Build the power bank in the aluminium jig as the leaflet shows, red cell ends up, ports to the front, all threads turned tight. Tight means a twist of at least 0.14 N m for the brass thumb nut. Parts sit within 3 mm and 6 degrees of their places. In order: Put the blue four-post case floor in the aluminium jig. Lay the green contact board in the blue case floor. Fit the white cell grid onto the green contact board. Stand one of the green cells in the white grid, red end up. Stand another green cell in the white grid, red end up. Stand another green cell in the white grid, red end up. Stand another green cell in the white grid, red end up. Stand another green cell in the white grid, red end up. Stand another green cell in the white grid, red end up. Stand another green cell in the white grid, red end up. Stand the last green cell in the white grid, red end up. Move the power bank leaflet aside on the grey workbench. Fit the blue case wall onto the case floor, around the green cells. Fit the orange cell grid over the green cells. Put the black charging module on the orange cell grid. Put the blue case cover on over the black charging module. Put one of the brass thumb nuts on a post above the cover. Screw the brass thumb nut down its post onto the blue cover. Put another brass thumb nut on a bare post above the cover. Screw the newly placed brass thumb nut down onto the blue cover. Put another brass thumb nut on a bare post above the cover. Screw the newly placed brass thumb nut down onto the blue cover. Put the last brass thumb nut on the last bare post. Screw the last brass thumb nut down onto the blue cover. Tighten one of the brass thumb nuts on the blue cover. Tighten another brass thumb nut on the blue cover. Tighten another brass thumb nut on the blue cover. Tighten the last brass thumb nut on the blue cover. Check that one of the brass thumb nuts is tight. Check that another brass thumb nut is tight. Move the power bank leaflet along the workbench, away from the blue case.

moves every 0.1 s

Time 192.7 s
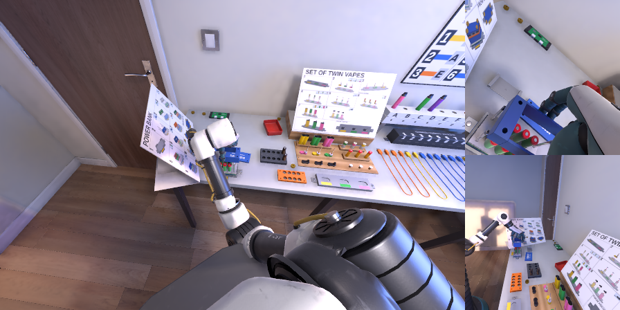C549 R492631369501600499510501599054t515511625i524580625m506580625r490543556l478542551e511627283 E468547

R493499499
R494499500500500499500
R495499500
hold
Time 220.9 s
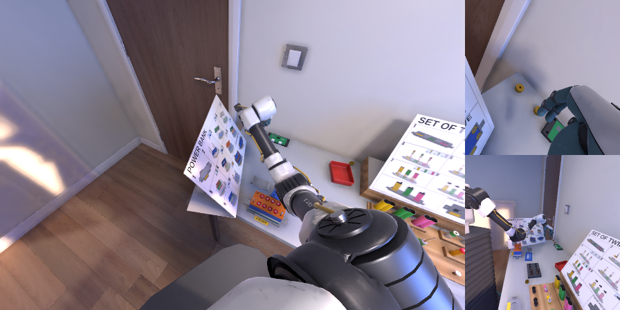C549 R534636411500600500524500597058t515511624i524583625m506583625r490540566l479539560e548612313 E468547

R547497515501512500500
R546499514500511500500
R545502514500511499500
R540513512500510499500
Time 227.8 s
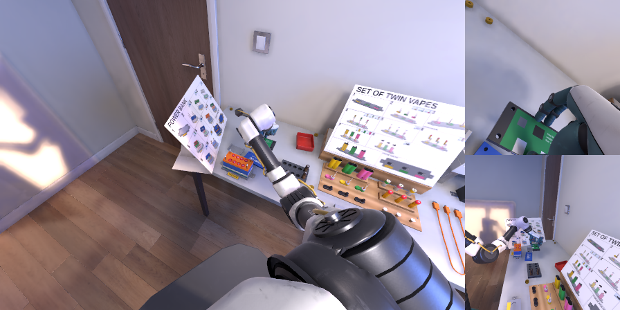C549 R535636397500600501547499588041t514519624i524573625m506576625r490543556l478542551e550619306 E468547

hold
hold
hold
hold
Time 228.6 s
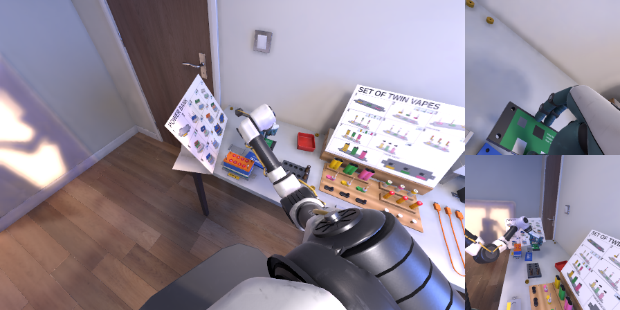C549 R535636396500600500547499588041t514519624i524573625m506576625r490543556l478542551e551619304 E468547

hold
R497486495
R492476490
R482478479
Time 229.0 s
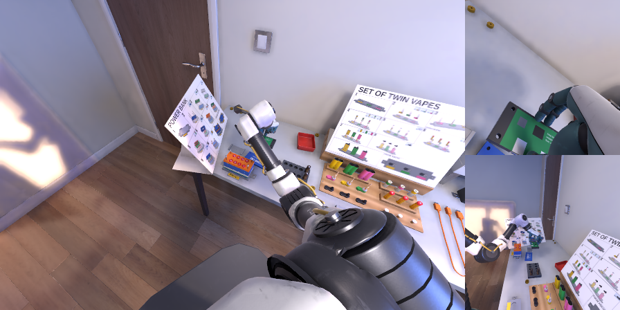C549 R533631393500600501547499588041t514519624i524573625m506576625r490543556l478542551e550619305 E468547

R472488469
R467495464
R466497463
R466499463
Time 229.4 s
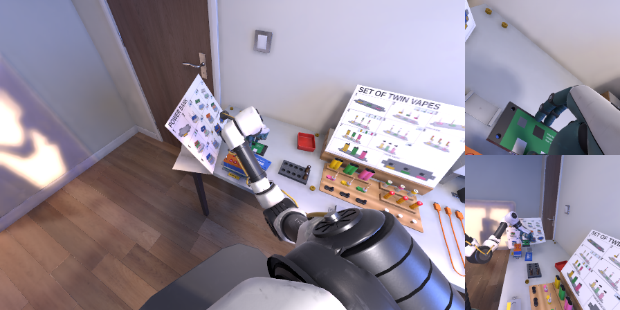C549 R520629379500600501547499588041t514519624i524573625m506576625r490543556l478542551e538625298 E468547

R468499464500499499500
R475502472
R483506480500500500500
R492504490
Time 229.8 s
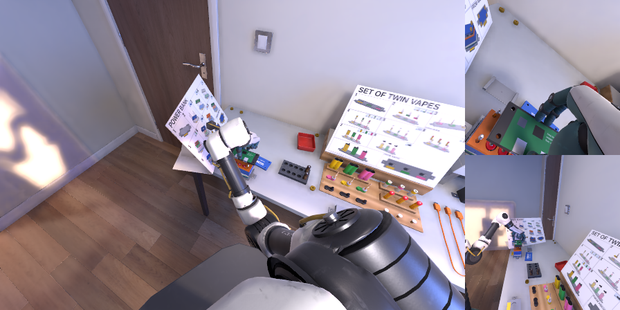C549 R512630370501600501547498588041t514519624i524573625m506576625r490543556l478542551e525629287 E468547

R497501496
hold
hold
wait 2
R497498500
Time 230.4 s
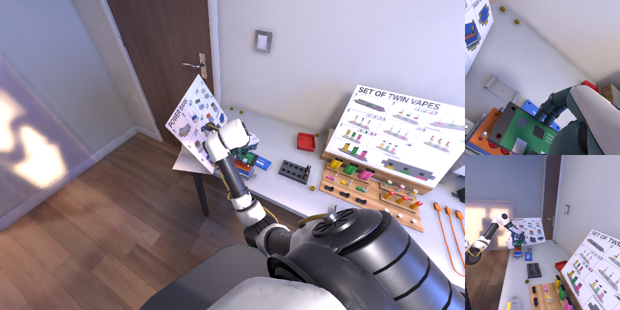C549 R511631369501600501547499588041t514519624i524573625m506576625r490543556l478542551e524629286 E468547

R495498501
R494498501500501500500
R494498501
R494498501501501500500
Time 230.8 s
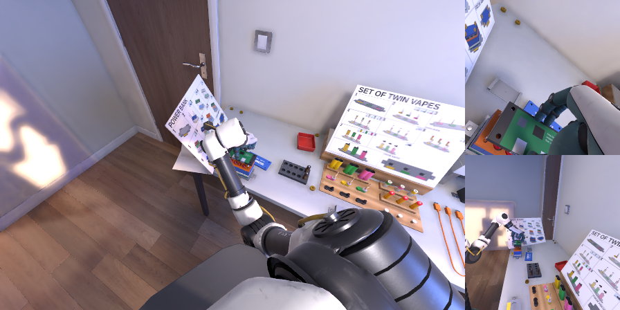C549 R509631370501600501548499588041t514519624i524573625m506576625r490543556l478542551e521629287 E468547

R495499500
hold
hold
R500499499
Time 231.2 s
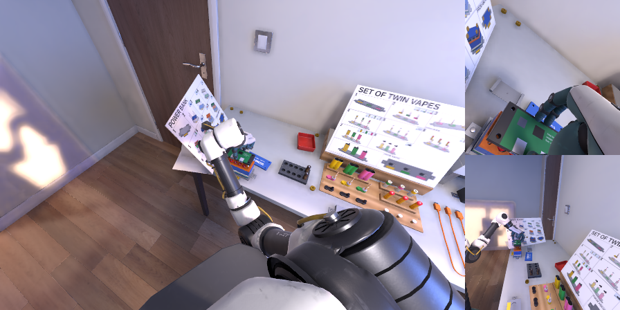C549 R508631370501600502548498588041t514519624i524573625m506576625r490543556l478542551e520629286 E468547

R500500499
R500501499
hold
R499501498
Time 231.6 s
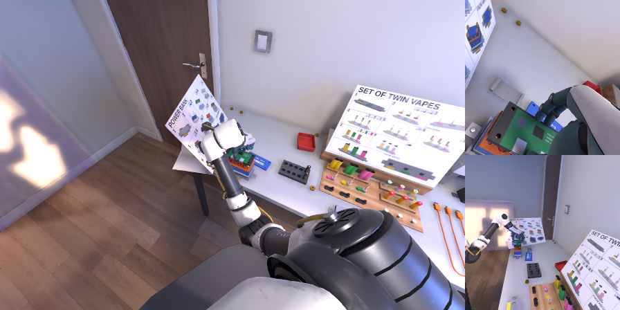C549 R508632370501600502548498588041t514519624i524573625m506576625r490543556l478542551e520629286 E468547

hold
hold
R500498499
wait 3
R500500499
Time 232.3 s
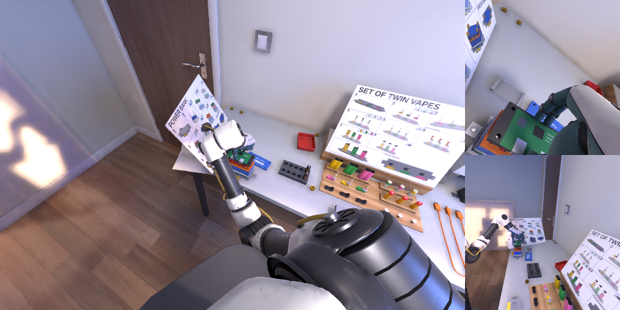C549 R508633370501600502548498588041t514519624i524573625m506576625r490543556l478542551e520629286 E468547

R500503499
R500504499
R499502498
R499500498
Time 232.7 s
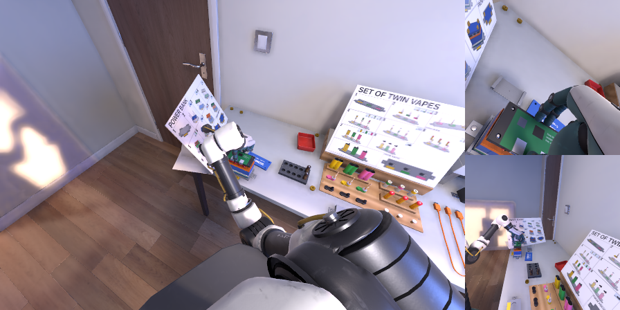C549 R508635370501600502548498588041t514519624i524573625m506576625r490543556l478542551e521629285 E468547

R500499499
hold
R500499500
hold
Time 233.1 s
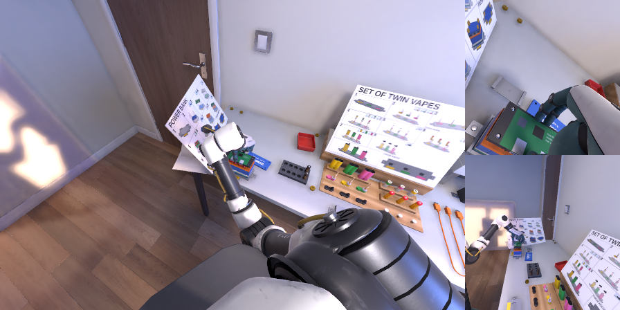C549 R508635370501600502548498588041t514518624i524573625m506576625r490543556l478542551e521629285 E468547

R499499499
hold
R499499498
hold
R500500498
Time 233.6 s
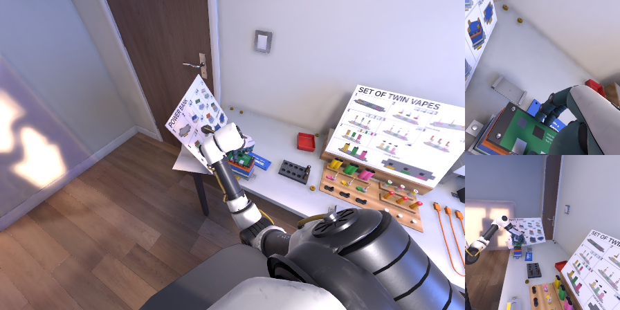C549 R508635370501600502548498588041t514518624i524573625m506576625r490543556l478542551e521630284 E468547

hold
R500499499
R500499499
R499501499
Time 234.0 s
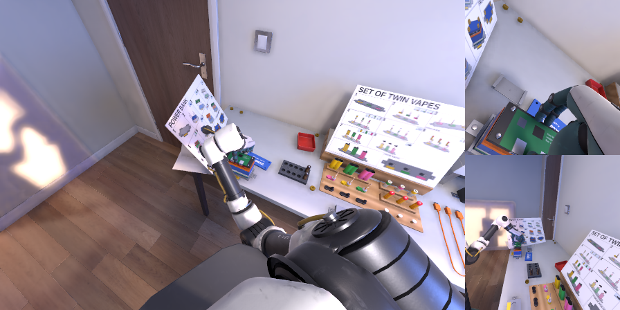C549 R508636370501600502548498588041t514518624i524573625m506576625r490543556l478542551e521630284 E468547

R499503499
R500504499
R500504499
R500503499
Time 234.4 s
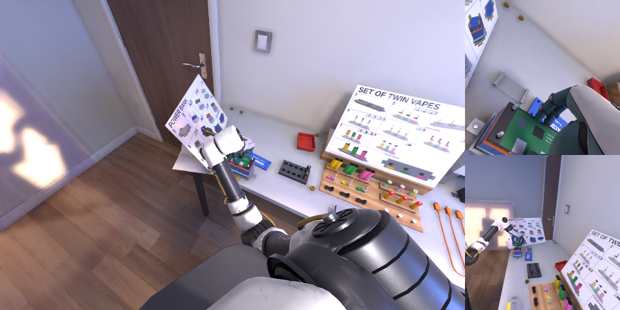C549 R508638370501600502548498588041t514518624i524573625m506576625r490543556l478542551e522630283 E468547

R499501499
hold
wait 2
R500499499t502517496i499492498m500493498r500500501l500499501
Rt501506499i499501500m500500499r500499504l501498504
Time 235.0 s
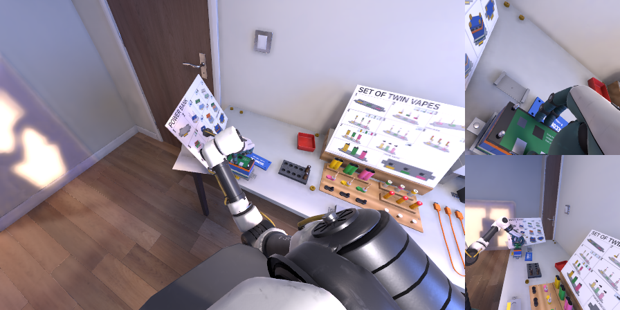C549 R508639370501600502548498588041t514518624i524573625m506576625r490543556l478542551e522630283 E468547

R500499499500500500500t501494500i500510500m500507500r500498508l501498506
Rt501490500i500512500m500509500r500499505l501498507
Rt501487500i500511500
Rt500489500i500505500r500500502
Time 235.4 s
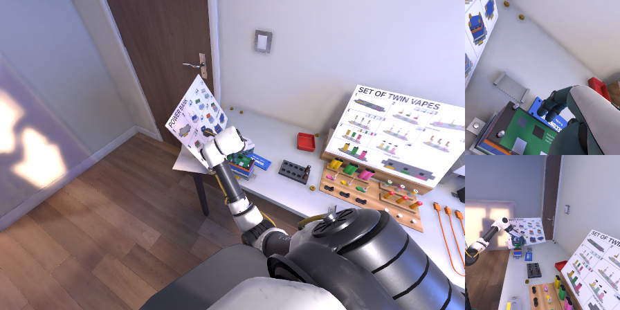C549 R508639370500600501548499588059t515510624i524584625m506584625r490541563l479539558e522630283 E468547

R499498498t500497500i500501500l500500501
Rr500500502
R503490500t500502500r500500502
R508478504500501500500
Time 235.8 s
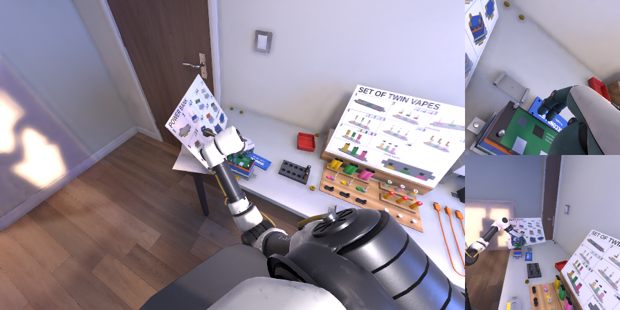C549 R508638370501600501548499588063t515507624i524585625m506585625r490541565l478539559e522630283 E468547

R520475511500503500500t500501500
R534483519499504500500
R544494524499505500500
R546501525499506500500
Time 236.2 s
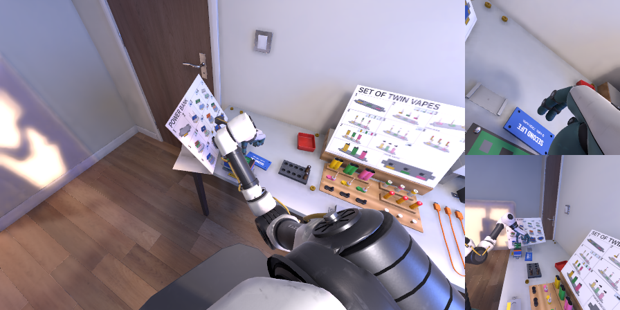C549 R521632377500600501553499585062t515508624i524585625m506585625r490541566l479539559e535627294 E468547

R537515519500505500500
R521532511500503500500
R509540503500501500500
R502536500
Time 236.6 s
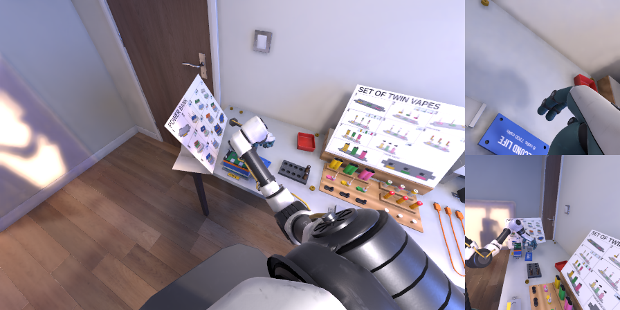C549 R531643383500600499557500582062t515508624i524585625m506585625r490541566l479539559e547625295 E468547

R499523498
R499509498
R500500499
hold
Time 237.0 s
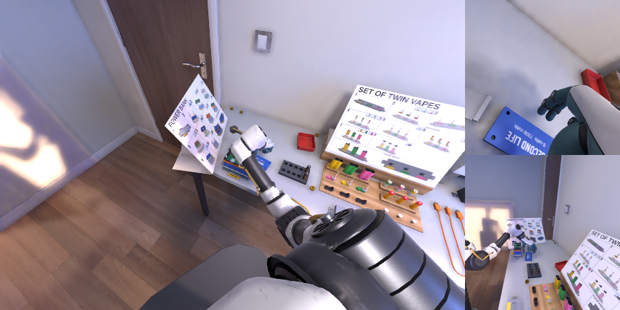C549 R531650383500600500557500582062t515508624i524585625m506585625r490541566l479539559e547627292 E468547

hold
R500500499
R500507500
R501515500
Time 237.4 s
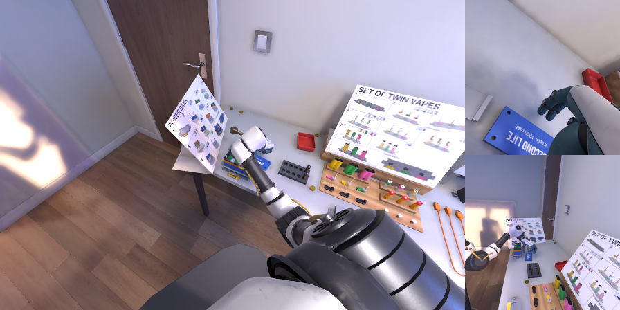C549 R532652384500600500557500582062t515508624i524585625m506585625r490541566l479539559e547627292 E468547

R500517499
R500513498
R499507498
hold
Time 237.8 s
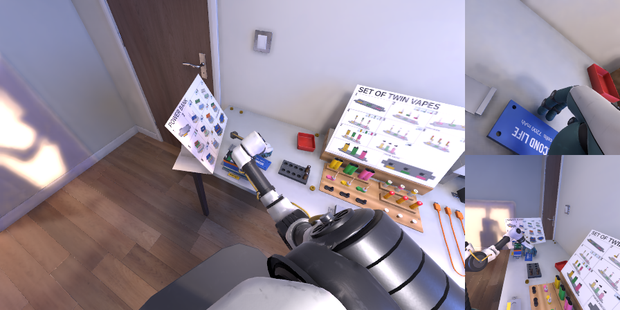C549 R532657383500600500557500582062t515508624i524585625m506585625r490541566l479539559e547628290 E468547

hold
Rt500506500i500495500m500495500
hold
Ri500495500m500495500
Rt500505500i500495500m500495500
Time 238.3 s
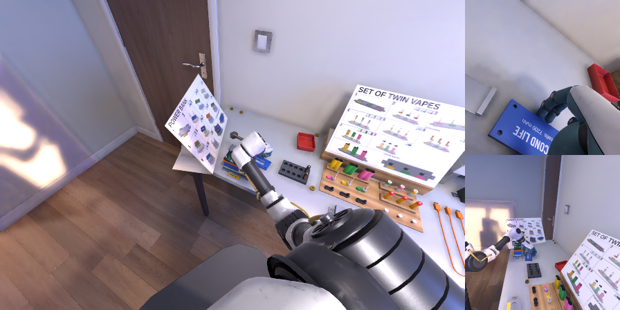C549 R532657383500600500557500582053t515513624i524581625m506580625r490541566l479539559e547628290 E468547

Rt500499500i500495500
Rt500503500i500499500m500499500
R500499499t500507500i500498500m500499500r500500499l500500499
Ri500499500r500500497l500501498
Rt500508500i500496500m500497500
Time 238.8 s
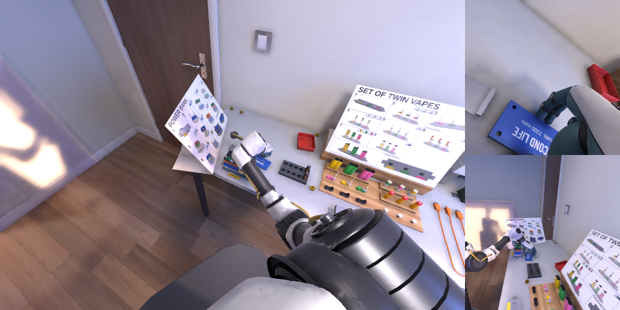C549 R532657383500600500557500582048t515515625i524578625m506578625r490541565l478539558e547628290 E468547

Rt501507499m500496499r500500497l501501498
Rt501508499i499495499m500495499l501500498
Rt501508499i499495499m500494499
Rt501509498i499495499r500501498l500500498
Rt501511498i500496500
